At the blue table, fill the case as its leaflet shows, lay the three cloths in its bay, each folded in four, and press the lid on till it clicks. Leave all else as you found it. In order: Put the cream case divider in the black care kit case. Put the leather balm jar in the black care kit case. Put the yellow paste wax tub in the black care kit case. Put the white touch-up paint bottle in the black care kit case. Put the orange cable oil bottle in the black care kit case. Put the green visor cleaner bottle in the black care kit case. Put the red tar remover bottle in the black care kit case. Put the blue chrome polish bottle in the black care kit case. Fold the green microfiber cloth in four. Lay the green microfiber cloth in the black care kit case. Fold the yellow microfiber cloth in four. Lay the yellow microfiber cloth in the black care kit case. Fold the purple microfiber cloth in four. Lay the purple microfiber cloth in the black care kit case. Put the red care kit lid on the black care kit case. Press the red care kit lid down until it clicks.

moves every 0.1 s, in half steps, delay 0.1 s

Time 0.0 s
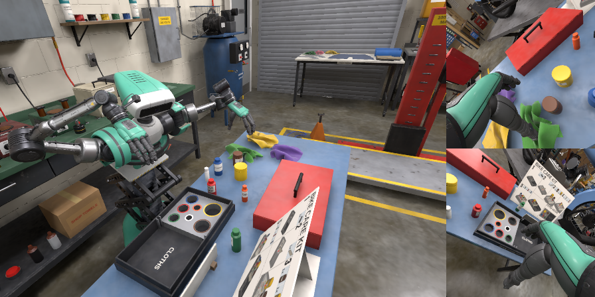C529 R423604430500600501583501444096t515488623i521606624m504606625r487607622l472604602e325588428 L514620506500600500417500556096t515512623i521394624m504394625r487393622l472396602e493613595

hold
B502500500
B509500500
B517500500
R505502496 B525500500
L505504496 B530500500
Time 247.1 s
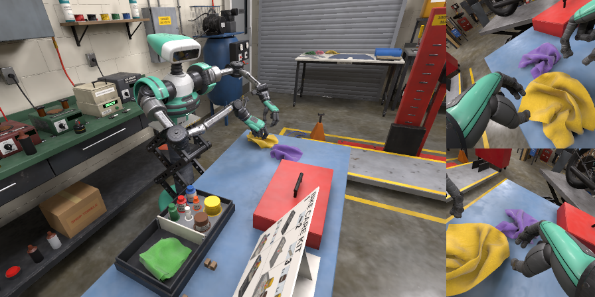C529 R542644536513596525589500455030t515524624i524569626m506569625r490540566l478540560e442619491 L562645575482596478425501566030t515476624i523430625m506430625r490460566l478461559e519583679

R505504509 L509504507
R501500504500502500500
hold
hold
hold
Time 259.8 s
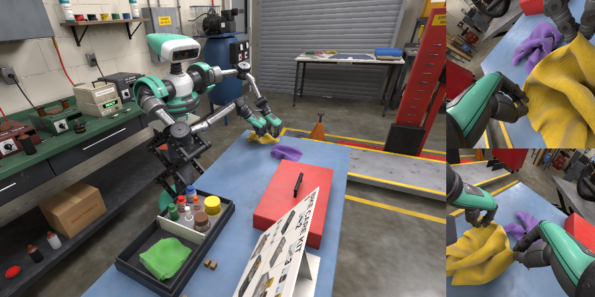C529 R542644540507598520595500470000t514538626i522550626m507550625r490543556l478542551e445616492 L567662565503600497431504573000t514465625i524449626m506453626r490460566l478461560e530583661

hold
Lt501493498i499501500m500503498l501500499
Lt502481493i497508497m499508495r500500498l501499498
Lt503472487i495512494m498513491r500500497l501500497
Lt503470486i495513494m498514491l501500497
Lr500500497l501500497
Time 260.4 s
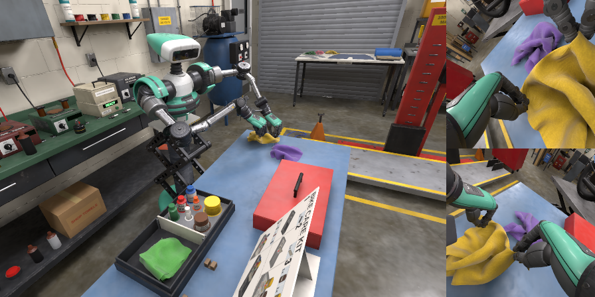C529 R542644540506598520595500470000t514538626i522550626m507550625r490543556l478542551e445616492 L567662565503600497431504573000t515459624i524454624m506454625r490460564l479461558e530583661

Lt503475488r500500497
Ll500500498
Lr500500497l500500498
Ll500500498
Lr499500497l500499498
Lr499499498l500499498
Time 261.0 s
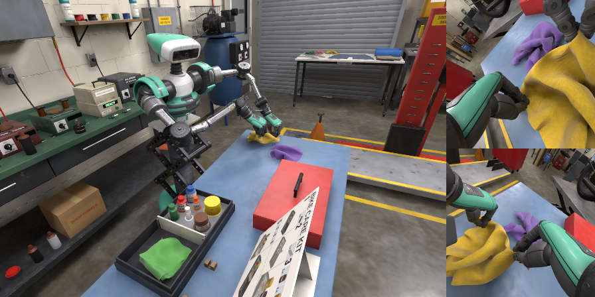C529 R542644540506598520595500470000t514538626i522550626m507550625r490543556l478542551e445616492 L567662564503600497431505573000t515457623i524454624m506457623r491460559l479461554e530583661

hold
Lr500499499l500499499
Lr500499499l500499499
Lr500499499
Lr500499499l500499499
Lr500499499
Lr500499499
L499502503
L499498503501500502500
L499492503499502503500
L499482504499502504500
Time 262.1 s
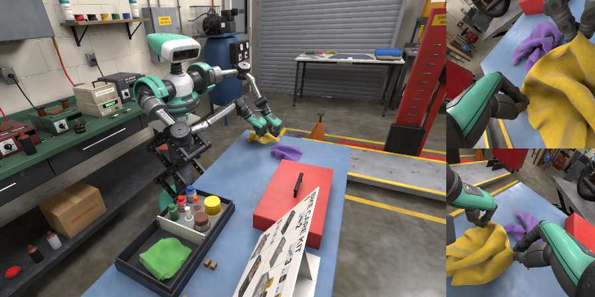C529 R542644540506598520595500470000t514538626i522550626m507550625r490543556l478542551e445616492 L567662565503600497431504573000t515457623i524454624m506457623r490458556l478458551e530583661

L498474507498502505500e495484510
L498470507498502507500
L498472507500502506500
L499472504499504504500
L499478504499502504500
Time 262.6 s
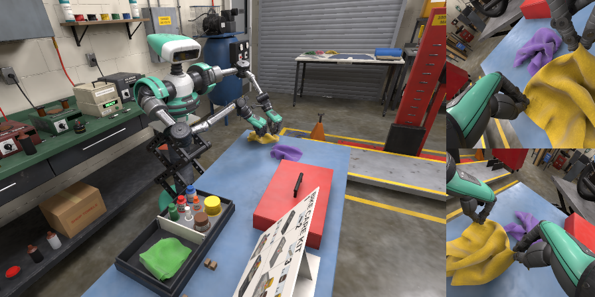C529 R542644540506598520595500470000t514538626i522550626m507550625r490543556l478542551e446616492 L567656566498600496433502574000t515457623i524454624m506457623r490458556l478458551e529580664

L499484504499502504500
L499490503
hold
hold
hold
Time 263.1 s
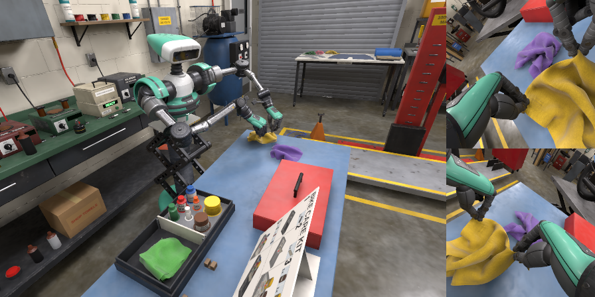C529 R542644540506598520595500470000t514538626i522550626m507550625r490543556l478542551e446616492 L566652567495600495434500575000t515457624i524454624m506457623r490458556l478458551e528579665

R498496501 L498494501
R497492499 L497488503499500503500
R495486498502502499500 L495480504497500503500
R493480498 L493474505497500503500
R493476498502502499500 L494466507496500506500
R493472498502502499500 L493458509496500506500
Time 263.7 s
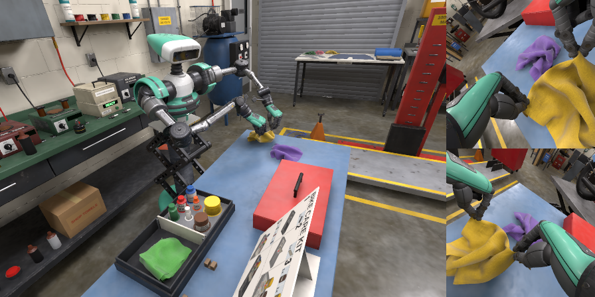C529 R542641539507598521595500469000t514538626i522550626m507550625r490543556l478542551e445616491 L566648568493600494434500575000t515457624i524454624m506457623r490458556l478458551e527579667

R493470498502502499500 L491456510494500507500
R490468497504502499500 L491456510494500507500
R490470497504502501500 L490456508496500506500
R492470496504502501500 L490456508496500506500
R493468498502502499500 L493458509496500506500
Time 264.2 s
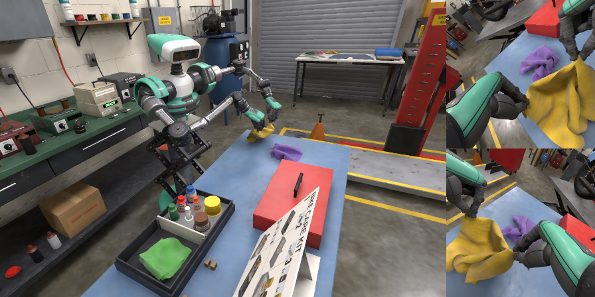C529 R539634539508597523595500467000t514538626i522550626m507550625r490543556l478542551e445614490 L563637570488599489434500575000t515457624i524454624m506457623r490458556l478458551e523578672

R491470499502502499500 L493458509496500506500
R493474498502502499500 L492464507496500506500
R495480498502502499500 L493470505496500506500
R496484499502502499500 L495478504
R497490499 L497484503499500503500
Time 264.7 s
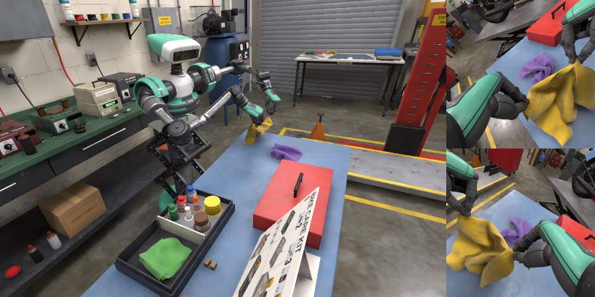C529 R538626538509596525594500466000t514538626i522550626m507550625r490543556l478542551e445612489 L561627572483597485434500575000t515457624i524454624m506457623r490458556l478458551e521578676

R497494499
hold
L500500500
hold
hold
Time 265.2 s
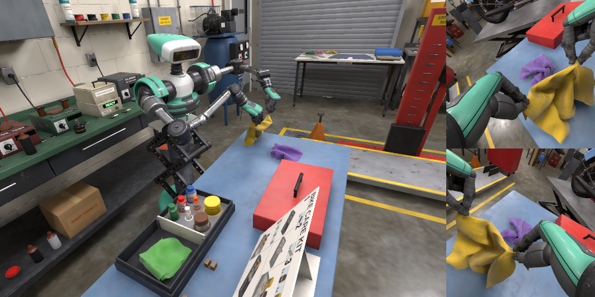C529 R537625538509596525594500465000t514538626i522550626m507550625r490543556l478542551e445612489 L561625572482597484434500575000t515457624i524454624m506457623r490458556l478458551e520578676

hold
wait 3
R497494497502502499500 L498494501
R493486492504504499500 L498486501498500501500
R490478491504504499500 L496476499498498501500
R490470489504502499500e494486489 L495470498498498501500e498488501
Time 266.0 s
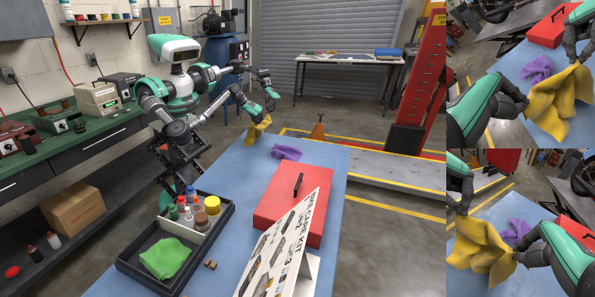C529 R537624537510596527593500464000t514538626i522550626m507550625r490543556l478542551e444611488 L561623572481597484434500575000t515457624i524454624m506457623r490458556l478458551e520578676

R488460490504502499500e496480489 L495460498497498503500
R486452490504504499500 L495452498497496503500
R485444488502504499500 L493444498497496503500
R484436487502504499500 L490436497496496506500
R484432485504504499500 L490432495496496506500
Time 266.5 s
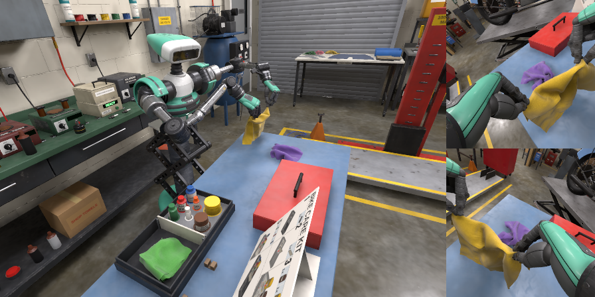C529 R534612535512595529592500461000t514538626i522550626m507550625r490543556l478542551e444607486 L559612571480596481432500573000t515457624i524454624m506457623r490458556l478458551e520575677

R481434483 L486434492496496506500
R478444474504502499500 L484444485496496506500
R474452465504504499500 L480452473495496504500
R471464455504504499500 L475464460
R469472450 L471474451498498501500e512468470
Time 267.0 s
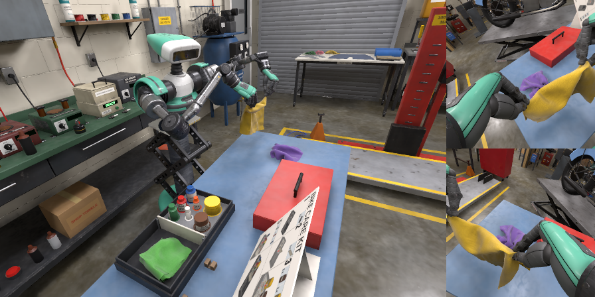C529 R528596529515594532591500458000t514538626i522550626m507550625r490543556l478542551e443601483 L555596568476594476429500570000t515457624i524454624m506457623r490458556l478458551e521572674

R467482444502502499500 L469482445
R465486440504504499500e454498472 L466484442498498501500
R465486438 L465486440499498503500
R465486438 L465486438499498503500
R467488440 L467488438498498501500
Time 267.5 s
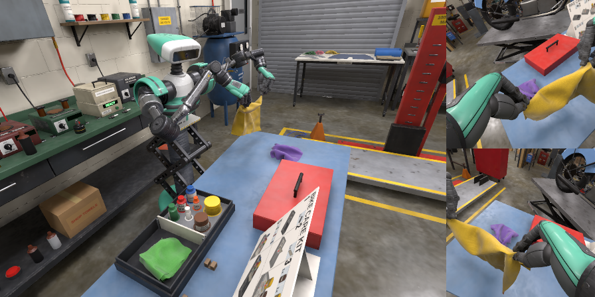C529 R520591513517593533589500455000t514538626i522550626m507550625r490543556l478542551e432601476 L547591553475593474428500569000t515457624i524454624m506457623r490458556l478458551e525563664

R469488439 L467488440498498501500
R470490436501500502500 L469488439498498501500
R472492436 L473490438498498501500e506470447
R476494434 L476496434e505472443
R482498432 L482498434e503476439
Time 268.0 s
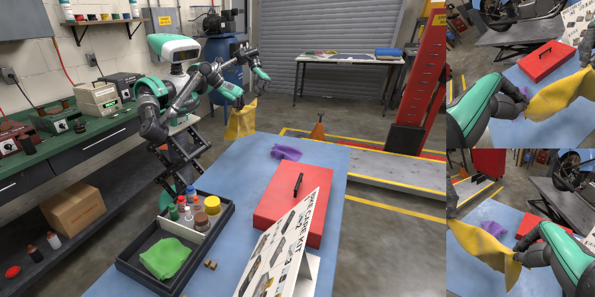C529 R511588497516593534590500455000t514538626i522550626m507550625r490543556l478542551e421601472 L538588536475593473427500568000t515457624i524454624m506457623r490458556l478458551e528556650

R486502433 L486502433
R490504431 L490504431
R490504431 L490504431
R491504435 L490504433
R491504441 L491502441
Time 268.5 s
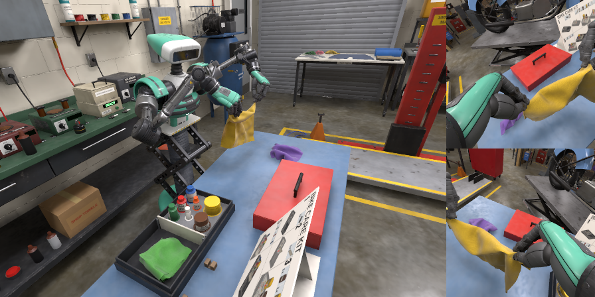C529 R508589478516593534590500455000t514538626i522550626m507550625r490543556l478542551e414600470 L534589517474593473427499568000t515457624i524454624m506457623r490458556l478458551e529552633

R492502450 L492502450
R494502460 L494502460e492492460
R495502468 L495502468
R496502478 L498500477
R498500484 L498502484
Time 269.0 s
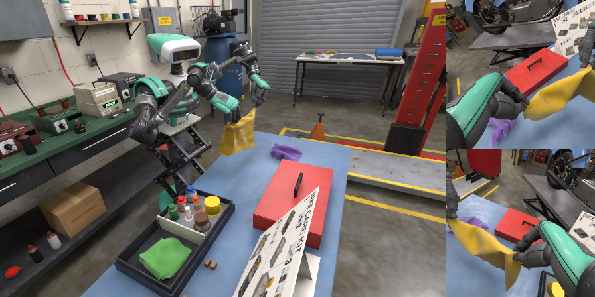C529 R506590465517593534589500455000t514538626i522550626m507550625r490543556l478542551e412600469 L532589504474593473427500568000t515457624i524454624m506457623r490458556l478458551e527551620

hold
hold
R499500503
hold
hold
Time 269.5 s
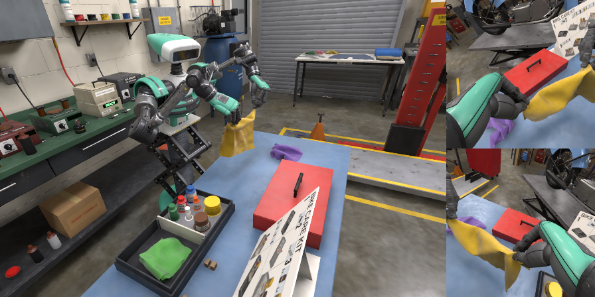C529 R506590463517593533589500455000t514538626i522550626m507550625r490543556l478542551e412599469 L532590502475593473426500568000t515457624i524454624m506457623r490458556l478458551e527551618

hold
hold
hold
hold
hold
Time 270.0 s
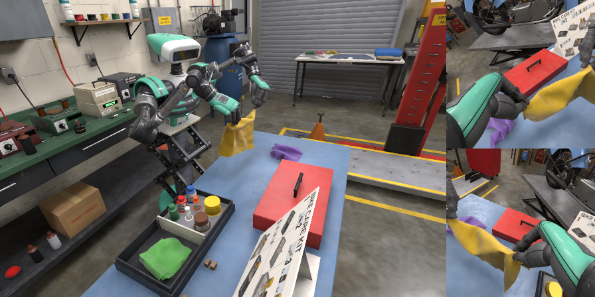C529 R505590463517593533589500455000t514538626i522550626m507550625r490543556l478542551e412599469 L532590502475593473426500568000t515457624i524454624m506457623r490458556l478458551e527551618

hold
hold
R501502497 L500502500
R501506497 L502506499
R502510495502500499500 L506510500498500501500
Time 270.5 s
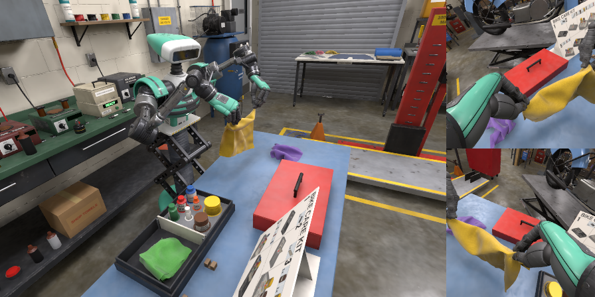C529 R506590463517593533589500455000t514538626i522550626m507550625r490543556l478542551e412599469 L532590502475593472426500568000t515457624i524454624m506457623r490458556l478458551e527551618

R504514492 L508514499
R505518492504500499500 L511518500499500503500
R505520490 L513520500497500503500
R505518490501500497500 L512518498
R505516492501500497500 L510516498
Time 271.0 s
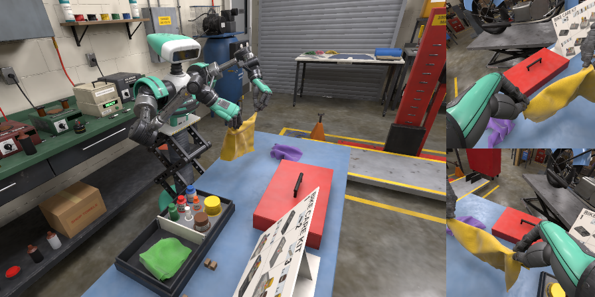C529 R507594461517592535589501455000t514538626i522550626m507550625r490543556l478542551e411601470 L535594502473592471427500568000t515457624i524454624m506457623r490458556l478458551e528554618

R504512494 L506510500498500501500
R501508497 L504508501
hold
R500500500
hold
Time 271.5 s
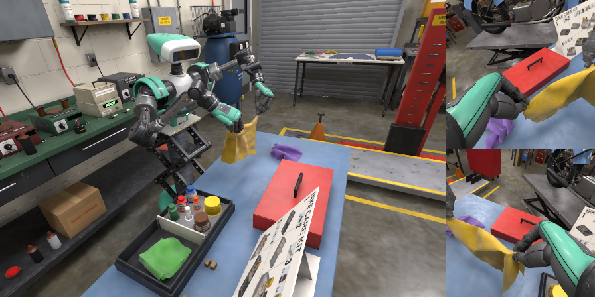C529 R508597459518592536589500455000t514538626i522550626m507550625r490543556l478542551e411603470 L537597501473591470427500568000t515457624i524454624m506457623r490458556l478458551e529556618

hold
hold
hold
hold
hold
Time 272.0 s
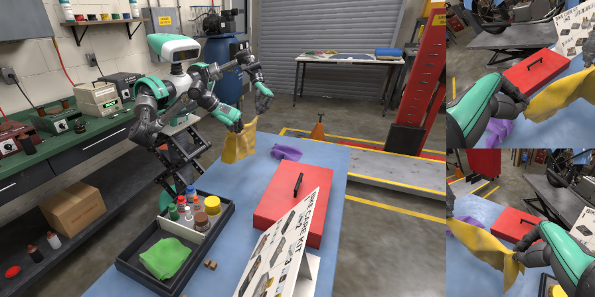C529 R508597459518592536589500455000t514538626i522550626m507550625r490543556l478542551e411603470 L536597501473591470427500568000t515457624i524454624m506457623r490458556l478458551e529556619

hold
hold
hold
hold
R501506497 L501506497
R504514494 L504514494
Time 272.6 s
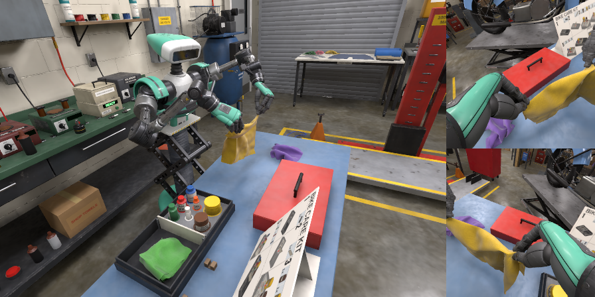C529 R508597459518592536589500455000t514538626i522550626m507550625r490543556l478542551e411603470 L536597501473591470427500568000t515457624i524454624m506457623r490458556l478458551e529556618

R507524491 L507526491
R510534488 L510534488e500508483
R512542485 L513540484
R513544483 L513542483
R511542483e497508503 L512542485
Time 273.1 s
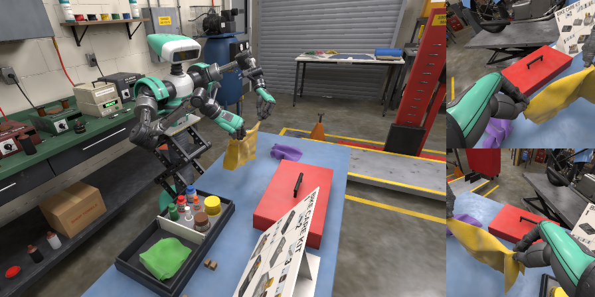C529 R510605456518592536589500455000t514538626i522550626m507550625r490543556l478542551e411606471 L539605499472591470427500568000t515457624i524454624m506457623r490458556l478458551e529559615

R509544488e495510504 L509542488
R495538498e482512502 L495538498
R482534509 L482536509
R470528517 L471530519
R464524524 L464524524
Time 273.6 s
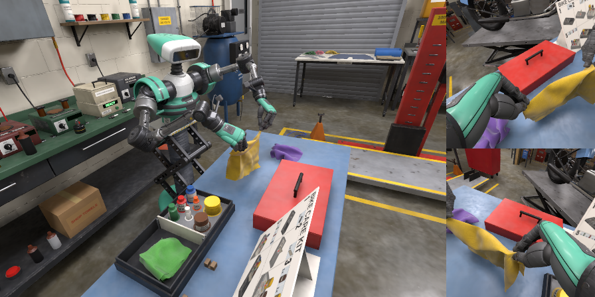C529 R510616454518592536589500455000t514538626i522550626m507550625r490543556l478542551e407609471 L539616497473591470427500568000t515457624i524454624m506457623r490458556l478458551e530562613

R460520525 L461520527
R460518525 L461520527
R460518525 L463518526e501492521
R460518525 L461518527e500490517
R460518525 L461518527e501492519
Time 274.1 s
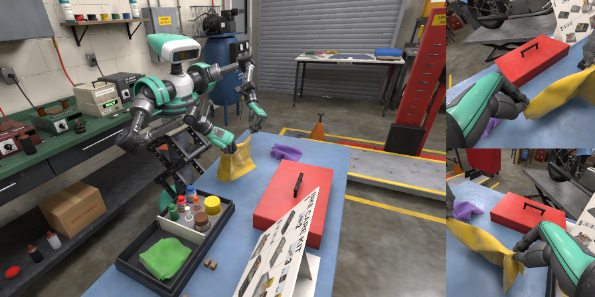C529 R500622461518592536589500455000t514538626i522550626m507550625r490543556l478542551e393611472 L529622504473591470427501568000t515457624i524454624m506457623r490458556l478458551e531561619

R460516525 L461516527
R460518525 L461518527
R461516527 L461516527
R461518527 L461518527
R462520525 L463520526
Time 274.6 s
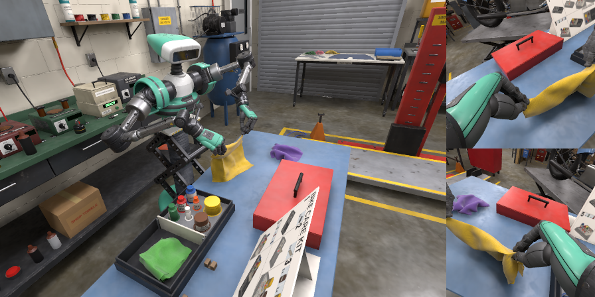C529 R489627468518592536589500455000t514538626i522550626m507550625r490543556l478542551e378608474 L518626511473591470426501568000t515457624i524454624m506457623r490458556l478458551e532561623

R467524521e450448508 L468526522e502504506
R473530519e458446507 L473530519
R478534515e471472508 L478534515
R483536511e479508512 L483536513
R489528506e489522510 L490528508
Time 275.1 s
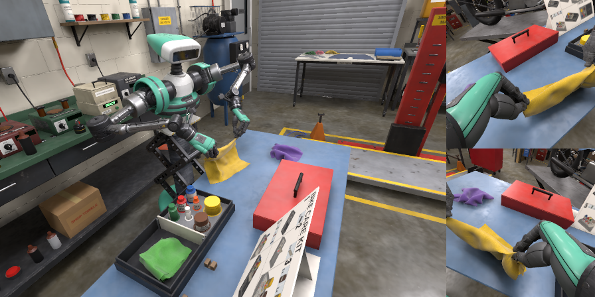C529 R481634474518591536589500455000t514538626i522550626m507550625r490543556l478542551e366597476 L510634517473591470427500568000t515457624i524454624m506457623r490458556l478458551e533563624

R492518503e492514507 L493518505
R494510502 L497510503
L498502501
hold
hold
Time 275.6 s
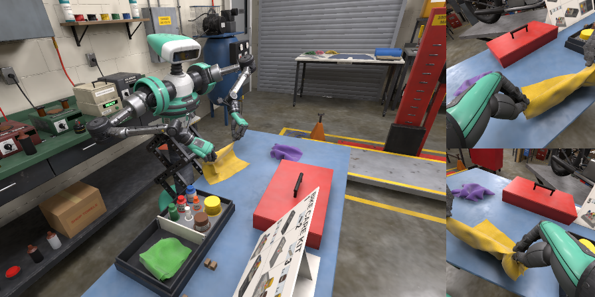C529 R479639475518591536590500455000t514538626i522550626m507550625r490543556l478542551e364600478 L508638518473591470427500568000t515457624i524454624m506457623r490458556l478458551e533566624

hold
R501500497501502502500 L502500495
R504502492 L507500489502502499500
R506502487499504503500 L513502483504504501500
R507504485498506505500 L517502477504506501500
R508506480498508505500 L519502472504506501500
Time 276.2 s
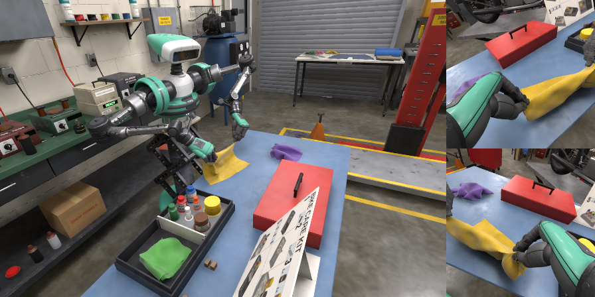C529 R480639474517592536589501454000t514538626i522550626m507550625r490543556l478542551e365598477 L510639516472592472428499569000t515457624i524454624m506457623r490458556l478458551e533566622

R509508478498510505500 L519504470504506501500
R507510478498510505500 L521506469504508501500e493496469
R508510480499508504500 L521508469504508499500e491496469
R508512482499508504500 L519508470506508498500
R508514482498508505500 L517510470506508500500
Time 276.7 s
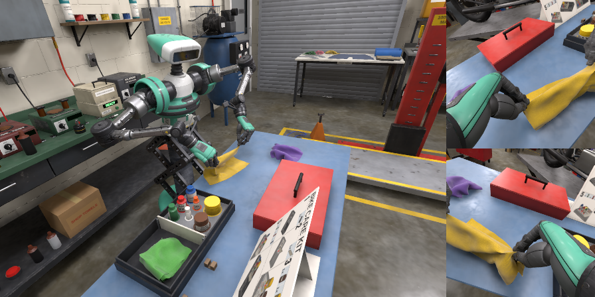C529 R482642468515593533585505447000t514538626i522550626m507550625r490543556l478542551e369603476 L515641508470593478433496574000t515457624i524454624m506457623r490458556l478458551e532565615

R508518482498506505500 L516516473504508501500
R508520482499506504500 L516518473504506499500
R507520485499506504500 L516520473504506499500
R507520485498506505500 L516522475506508498500
R507518485498506505500 L513522476504508499500
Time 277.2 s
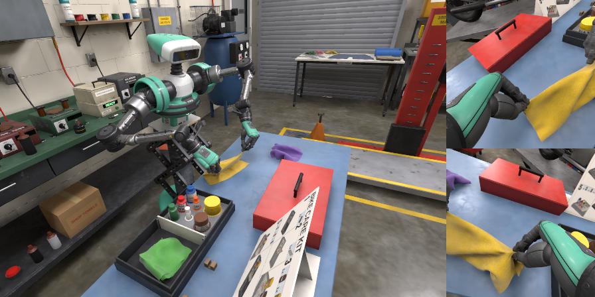C529 R484647463513594532581508442000t514538626i522550626m507550625r490543556l478542551e374609476 L519645500469594485438492578000t515457624i524454624m506457623r490458556l478458551e530569606

R506518487499506504500 L511518479504506499500
R503512490499506503500 L509514484502504499500
R502508495 L505508490502502499500
R501504497 L503504497
R500500500500500500500 L502500499500500500500
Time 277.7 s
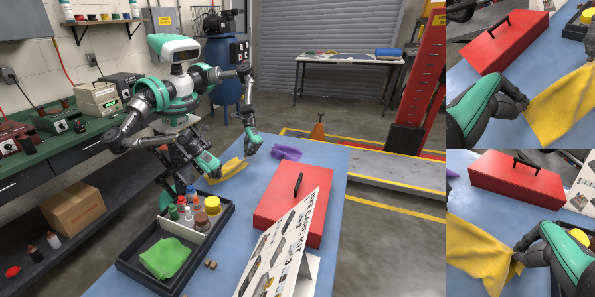C529 R485651460512595530578510438000t514538626i522550626m507550625r490543556l478542551e377612476 L522650495469595490442490581000t515457624i524454624m506457623r490458556l478458551e529574601

hold
hold
R498500501497500499500 L499500503497500499500
R497502503497500497500 L495500504496500495500e499486503
R494504507493500494500 L494502507493500492500e499484503
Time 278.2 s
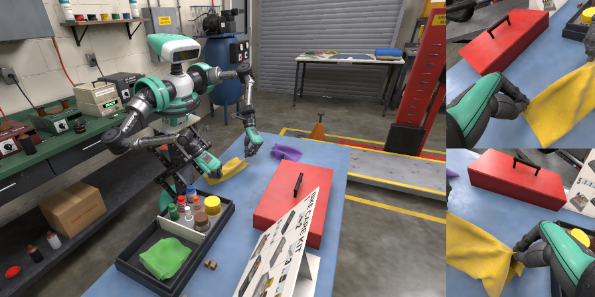C529 R485651460512595529578509438000t514538626i522550626m507550625r490543556l478542551e377612476 L522650495469595489442490581000t515457624i524454624m506457623r490458556l478458551e529574601

R492506507488500491500 L491504510491500488500e501486508
R490506508486500490500 L491506512489500487500e501486508
R489508510487500488500 L490510512489500487500e503496509
R490508508487502488500 L490510512487500488500e507506514
R493510509485502488500 L490510512487500488500e509516514
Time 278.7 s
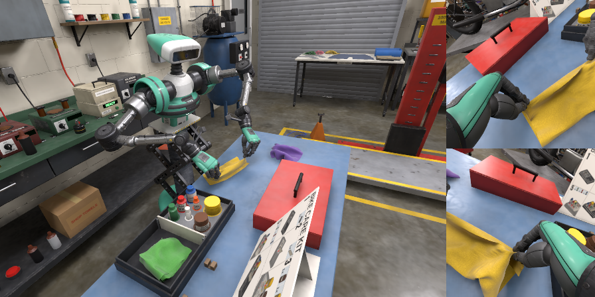C529 R483653461520596520578497438000t514538626i522550626m507550625r490543556l478542551e370607477 L520651497479596481442503581000t515457624i524454624m506457623r490458556l478458551e529570603

R493510509485500488500 L489510510487500488500e511522517
R493510509487500488500e478470504 L491510510487500488500e513530517
R492510507487500488500 L491510510487500488500e511532517
R493510509488500490500 L493510509489500487500
R496508506491500493500 L493506505492500490500
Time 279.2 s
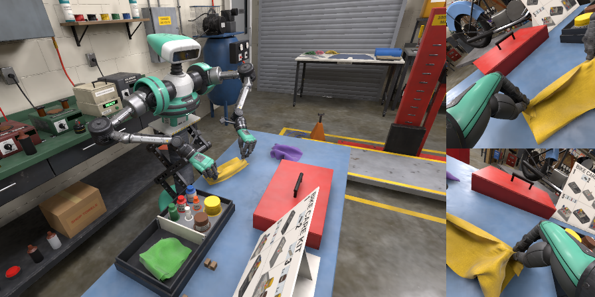C529 R482656463531595508577480439000t514538626i522550626m507550625r490543556l478542551e364601479 L518654500490595470443519580000t515457624i524454624m506457623r490458556l478458551e532577608

R497504503495500493500 L497504503493500494500
R498502501497500497500
R498500501
hold
hold
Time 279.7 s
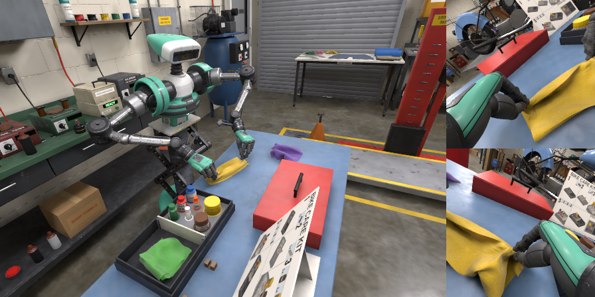C529 R481657464535594503576474440000t514538626i522550626m507550625r490543556l478542551e362602480 L517655501495594465444526579000t515457624i524454624m506457623r490458556l478458551e533580609

hold
hold
hold
L501500502
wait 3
L500496500t503478490i496509496m499506496r500500501l500500501
L500492500t501494496i499498499m501493500r500500503l501502502
L500492500t500513500i500482502m501481503r500502508l501503507
Lt499520501i498477500m500476502l501502507
Lt498521502i499481500r500501504l500501506
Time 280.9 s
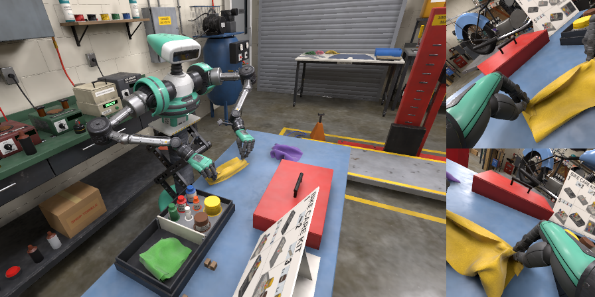C529 R481657464535594503576474440000t514538626i522550626m507550625r490543556l478542551e362601480 L517655501495594465444526579000t517456622i525449625m506452622r490458559l479460553e533580610

Lm499488500r500500502
Lm500495500r500500502
Rm499492495 Lt500501500
Lr500500502
hold
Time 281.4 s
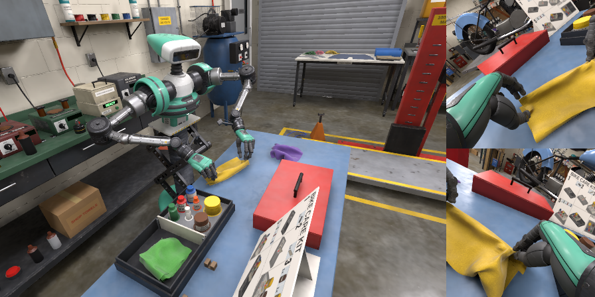C529 R481657464534594503576474440000t514540625i522550626m506545623r490543556l478542551e362601480 L517654501495594465444526579032t515477624i524430625m506430625r490459565l478461559e533580610

hold
R501494502 L501496502
R503488501503500501500 L501490502
R504478501503498503500 L501484502
R505466502501498504500 L501478504
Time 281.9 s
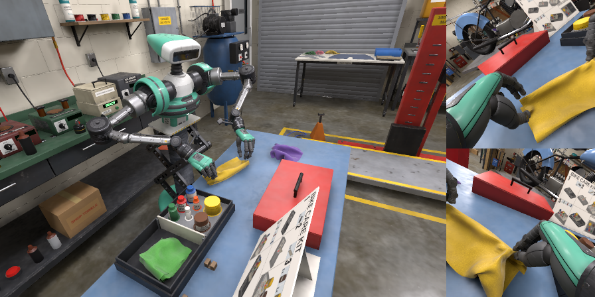C529 R481655464534594504576475440000t514540625i522550626m505545623r490543556l478542551e362601479 L518653501495594465444526579032t515477624i524430625m507430625r490459566l478461559e533579610

R506454504504496505500 L502472506
R508446505504496505500 L503466508e499472509
R510438505505496507500 L505464507e497464510
R510434505507494508500 L505464507e498470511
R510432505507494506500 L507468508503502503500
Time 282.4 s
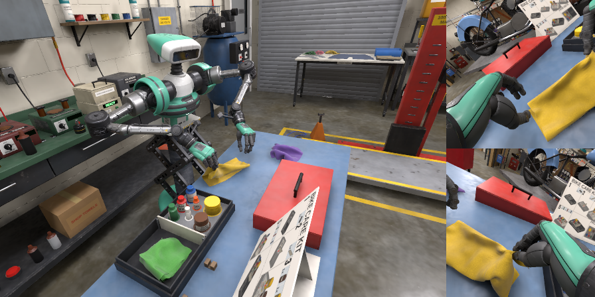C529 R483641465529595508579481442000t514540625i522550626m505545623r490543556l478542551e364593477 L518645502495594465444526579032t515477624i524430625m507430625r490459566l478461559e533573612

R511434507505494507500 L511474507505508507500
R512432509502494506500 L513476506505512509500
R512432509499494503500 L511480507506512511500
R510434509498494501500 L511482507506512511500
R510432511497494499500 L511482507505512509500
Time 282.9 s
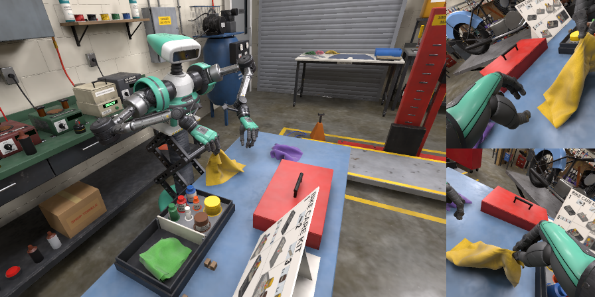C529 R486624467524596511583486446000t514540625i522550626m505545623r490543556l478542551e370599475 L521639504486594470449519584032t515477624i524430625m507430625r490459566l478461559e532565616

R512432510497494499500 L511482507505512509500e490470502
R512434510498494501500 L511482507506514511500e490472502
R512434510498494501500 L515482505506512511500e493480505
R512432510497494499500 L514480503503512509500e501498508
R512436509497494499500 L510484505503512509500e511522513
